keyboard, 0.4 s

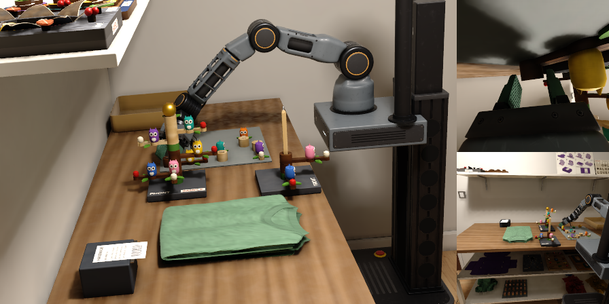R -252 730 2000, -38 66 -65, 87 0 -50, 46. Base. Camera 1594, -3 34 94, 100 8 0

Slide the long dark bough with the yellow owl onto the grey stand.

> f3 x21
